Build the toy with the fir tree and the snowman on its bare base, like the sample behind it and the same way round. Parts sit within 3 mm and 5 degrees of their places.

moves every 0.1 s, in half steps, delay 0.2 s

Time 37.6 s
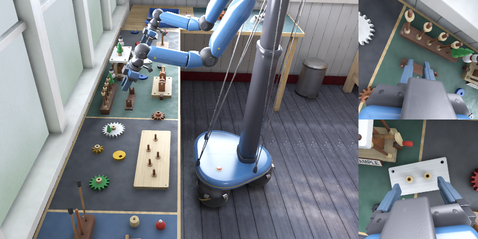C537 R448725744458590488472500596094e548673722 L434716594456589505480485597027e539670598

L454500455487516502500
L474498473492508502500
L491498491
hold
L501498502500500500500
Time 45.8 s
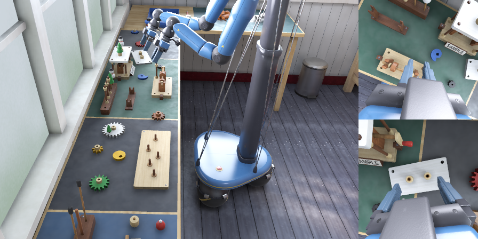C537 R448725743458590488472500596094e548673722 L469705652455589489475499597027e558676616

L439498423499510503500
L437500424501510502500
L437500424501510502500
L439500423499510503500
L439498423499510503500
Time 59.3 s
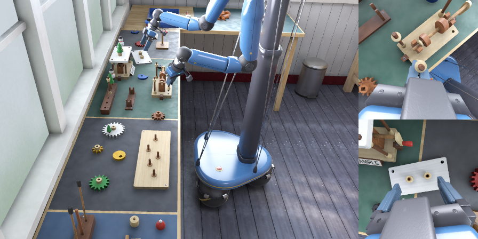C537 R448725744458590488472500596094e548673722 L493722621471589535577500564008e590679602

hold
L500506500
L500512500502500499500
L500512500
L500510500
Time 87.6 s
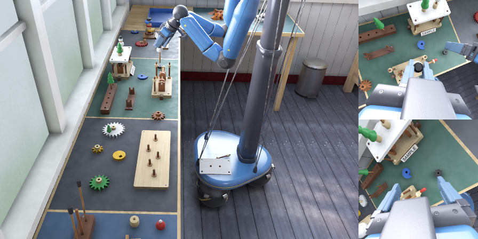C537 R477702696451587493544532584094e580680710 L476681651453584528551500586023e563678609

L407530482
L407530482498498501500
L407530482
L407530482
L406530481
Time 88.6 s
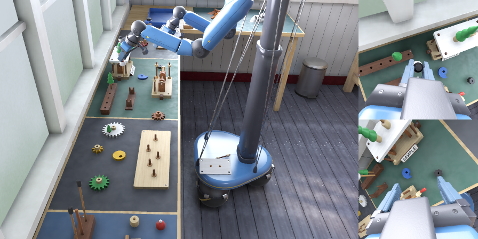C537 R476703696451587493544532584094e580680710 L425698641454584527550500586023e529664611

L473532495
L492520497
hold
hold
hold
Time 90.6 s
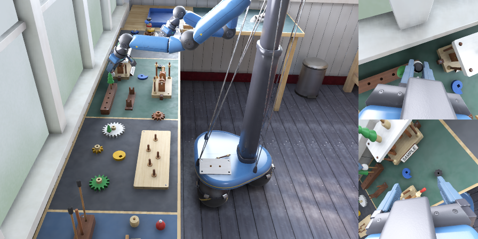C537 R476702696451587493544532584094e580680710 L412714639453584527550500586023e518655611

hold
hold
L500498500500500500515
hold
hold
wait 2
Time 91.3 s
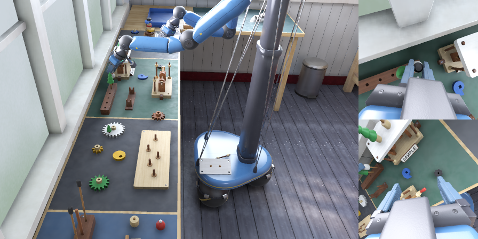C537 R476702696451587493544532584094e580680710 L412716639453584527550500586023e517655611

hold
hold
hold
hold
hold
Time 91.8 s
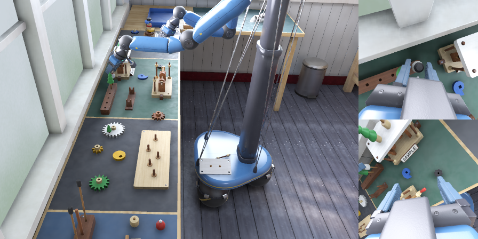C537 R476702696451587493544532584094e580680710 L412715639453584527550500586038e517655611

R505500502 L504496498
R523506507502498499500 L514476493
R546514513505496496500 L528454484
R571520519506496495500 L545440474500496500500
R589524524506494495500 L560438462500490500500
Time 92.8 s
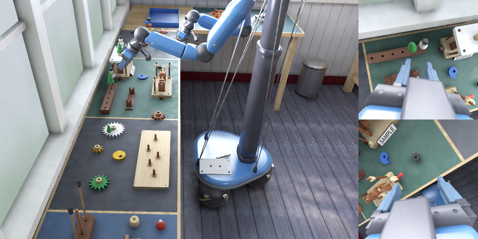C537 R504713703459591497541521589094e603677712 L433701625450585518535500594038e537669607

R577568508505496478500 L589504440499468498500
R571572506504494476500 L590506443500468496500
R569576505503492474500 L594508446499470494500
R563578503503492474500 L597514451499474494500
R559580503503492474500 L597522458501476493500
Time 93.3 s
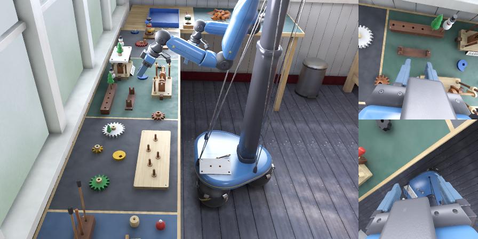C537 R525732706480598498539510591094e616672712 L458702609450586503505500600038e560678603

R556582502503492474500 L600528468500478491500
R551580500501492475500 L601532476501482488500
R539564499501494479500 L601538485501488488500
R529542500502496486500 L600542492500490487500
R513520500501498493500 L600544496502492486500
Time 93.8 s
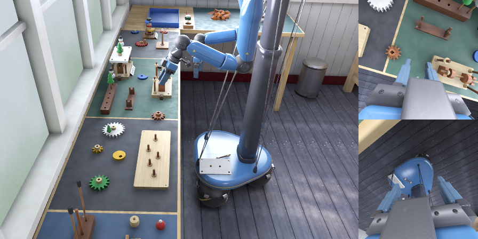C537 R541754706504600500533499594094e615673713 L485709599457590494485499599038e585680602

R504506500 L598546500504494485500
L597550502503494483500
L594554506503494483500
L589560510506494480500
L586566517507492477500
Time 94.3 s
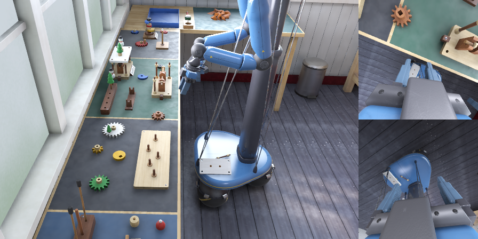C537 R543758706509600501532496595094e613673713 L513722599471595494478500598038e608675601

L577574523507492477500
L571580528508494474500
L564582531510494471500
L557584535510494471500
L554586538509494469500
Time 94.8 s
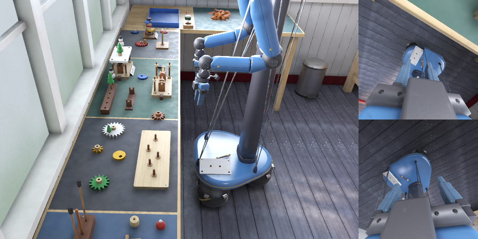C537 R543758706509600501532496595094e613673713 L535743605493600499471499596038e618671599

L550586540509492469500
L550584540512492470500
L547580537510494471500
L537564531508494476500
L526544521506496484500
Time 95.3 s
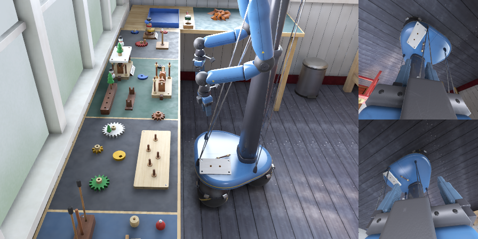C537 R543758706509600501532496595094e613673713 L549767616522597509465499594038e609675596

L514522511503498492500
hold
hold
hold
R505510482491494495460 L499480489501506502500
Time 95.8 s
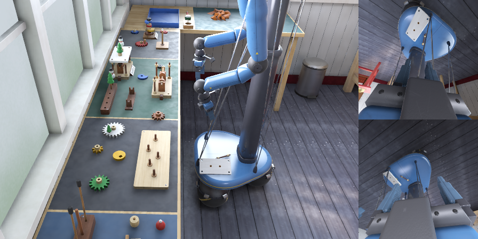C537 R543758706509600501532496595094e613673713 L554775620532594513462500593038e601677597

R512520461482486491460 L499456479501510502500
R520526444475480490460 L503436470500514500500
R525528432470478488500 L508422465500516500500
R527528427466476485460 L511416464500516500500
R531524425464476486460 L514420464499514498500
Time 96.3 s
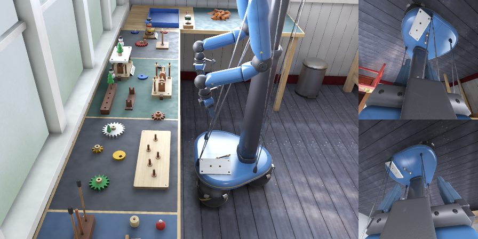C537 R546763697516598488521509597084e611674714 L554764615532594511470499595038e606676597

R532516427463478487465 L514438473499512498500
R532512427461480488500 L511456481499508498500
R530508428461482488500 L506476490
R531502430459484489500
R532496432458486491500
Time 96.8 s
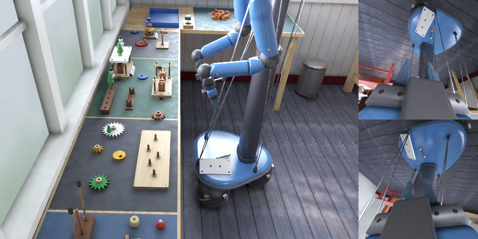C537 R555768676533586461503540592028e603677715 L558747607533594507480499598038e615672601

R530492432458486491500
R528488433458488491500
R524482435456492492500
R521478437456496492500
R516476441457498494500
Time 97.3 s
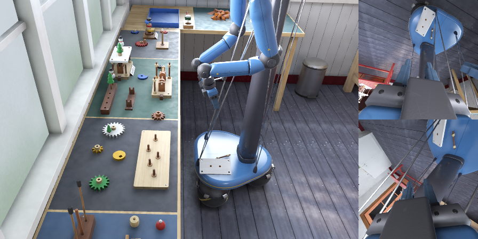C537 R563767658546563437498572570028e595678715 L558747607533594507480500598038e616672601

R510478455467500496500
R506484471477502498500
R503492483487502500500
hold
R500498500
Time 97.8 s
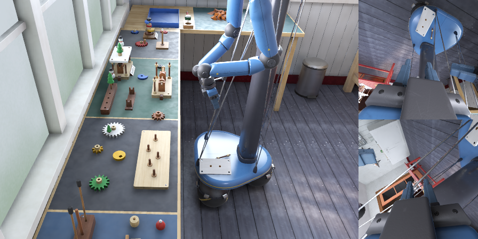C537 R567762645549539422500589545028e587679713 L558747607534594507480500598038e616672601

hold
hold
R500504500 L500504500
R500510500e497510499 L500510500e500510500
R500516500e500518500 L500516500e500518500
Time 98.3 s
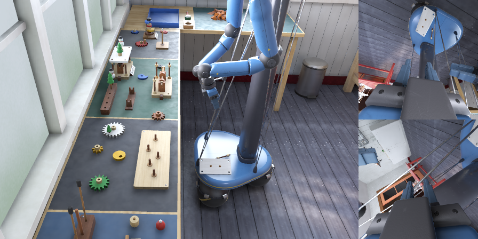C537 R567762645549538422500590544028e587679713 L558747607533594507480500598038e616672601

R498520501e500524500 L500520500e500524500
R500526500e500530500 L500526500e500530500
R500534500e500536500 L500534500e500536500
R500540500e497540499 L500538500e500540500
R500544500e494540496 L500544500e500540500
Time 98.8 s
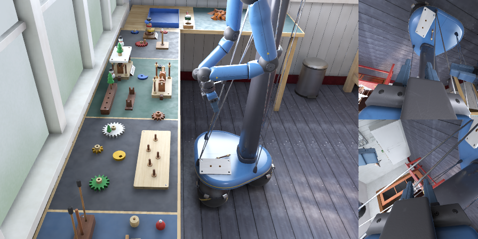C537 R567768645549538422500590544028e587685712 L558753607534594507480500598038e615677601

R500548500e488540494 L500550500e497540499
R500544500e494540496 L500544500e498540501
R500540500e497540499 L500538500e500540500
R500538500e500540500 L500538500e500540500
R500538500e500540500 L500538500e500540500
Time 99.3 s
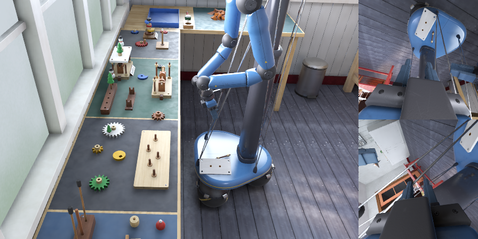C537 R566780645549538422500590544028e585695712 L558766607534594507480500598038e615688601

R501538502e500540500 L500538500e500540500
R501536502e503540501 L500536500e500540500
R500538500e500540500 L500538500e500540500
R502542499e497540499 L500542500e500540500
R500540500e497540499 L500540500e500540500
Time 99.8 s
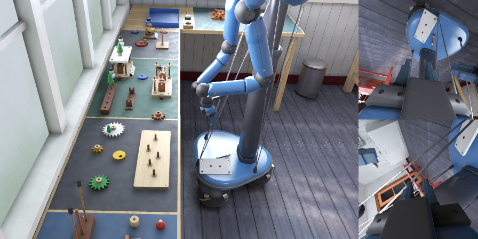C537 R566791645549538422500590544028e585706712 L558776607534594507480500598038e615699601

R500536500e500540500 L500536500e500540500
R500536500e503540501 L500536500e500540500
R500540500e499540498 L500540500e500540500
R500540500e497540499 L500540500e500540500
R500538500e500540500 L500538500e500540500
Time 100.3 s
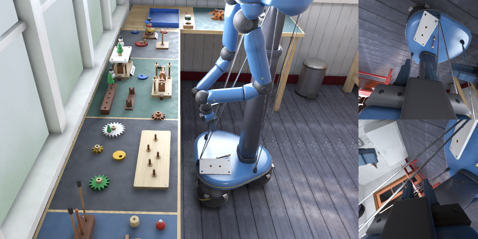C537 R567802645549538422500590544028e585717712 L558788607534594507480500598038e615710601

R500538500e500540500 L500538500e500540500
R500538500e500540500 L502538499e500540500
R500538500e500540500 L500538500e500540500
R500538500e500540500 L500538500e500540500
R500538500e500540500 L500538500e500540500
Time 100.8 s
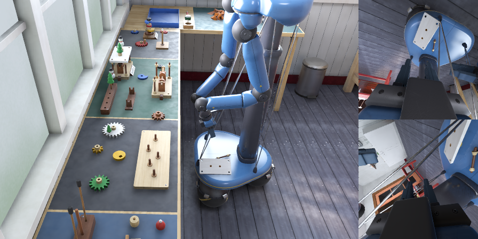C537 R566813645549538422500590544028e585728712 L558799607534594507480500598038e615721601

R500540500e497540499 L500540500e500540500
R500540500e497540499 L500540500e500540500
R500538500e500540500 L500538500e500540500
R500536500e503540501 L500536500e500540500
R500538500e500540500 L500540500e500540500
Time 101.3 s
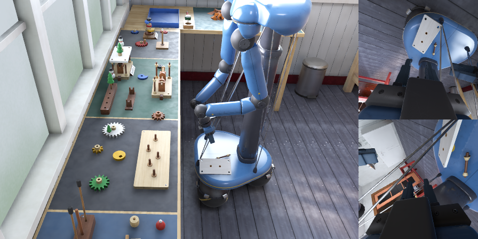C537 R566824645549538422500590544028e585739712 L558810607534594507480500598038e615732601

R500538500e500540500 L500540500e500540500
R500540500e500540500 L500538500e500540500
R502540499e499540498 L500538500e500540500
R500540500e497540499 L500540500e500540500
R500538500e500540500 L500540500e500540500
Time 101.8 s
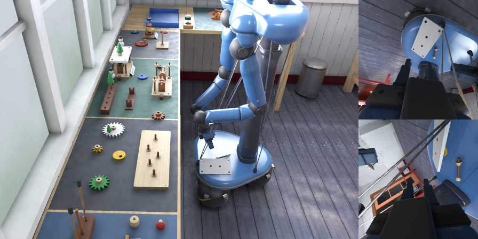C537 R567835645549538422500590544028e585750712 L558821607534594507480500598038e615743601

R500540500e500540500 L500540500e500540500
R501538502e500540500 L500538500e500540500
R500536500e500540500 L500536500e500540500
R500538500e500540500 L500538500e500540500
R500540500e500540500 L500538500e500540500
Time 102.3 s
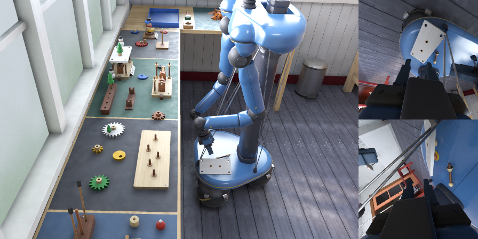C537 R567846645549538422500590544028e585761712 L558832607534594507480500598038e615754601

R500540500e497540499 L500540500e500540500
R500538500e500540500 L500540500e500540500
R500534500e505540502 L500534500e502540499
R500528500e511540504 L500526500e502540499
R500522500e508532503 L500522500e502530499
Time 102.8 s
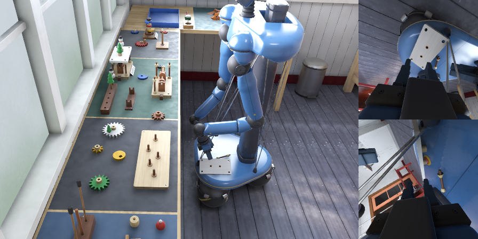C537 R566857645549538422500590544028e585772712 L558843607534594507480500598038e615765601

R500514500e503518501 L502516499e500518500
R500508500e497508499 L500508500e500508500
Re497504499 L500504500
R500502500
hold
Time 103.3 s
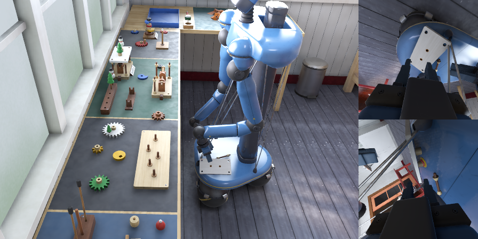C537 R566861645549538422500590544028e587779713 L558847607533594507480500598038e616772601

hold
R511508481499500498500
R521518461
R524522453
R525522450
R526520452
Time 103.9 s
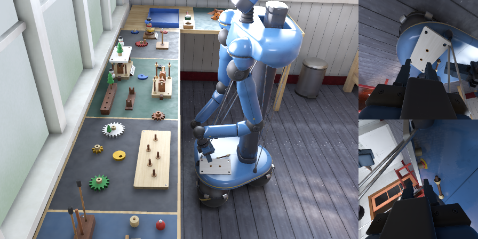C537 R570864640549538421501590544028e584780712 L558847607533594507480500598038e616772601

R525518459
R520514468498500501500
R515510475
R513510481
R509508482
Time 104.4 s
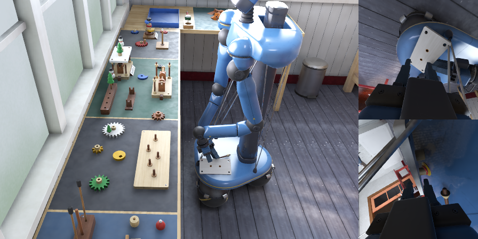C537 R576869628549537421501590543028e577780706 L558847607533594507480500598038e616772601

R506506490
hold
hold
R500500500500500500472
hold
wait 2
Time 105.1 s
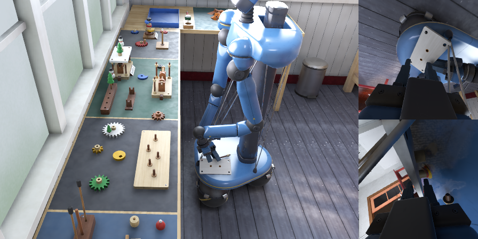C537 R578870625549537421501590543028e574779702 L558847607533594507480500598038e616772601

hold
hold
hold
hold
R500490500
R500480500
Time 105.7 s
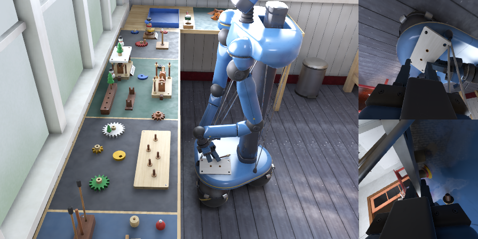C537 R578871625549537421501590543016e574779702 L558847607533594507480500598038e616772601

R505476502
R511476504
R513478505
R513480505
R508486503
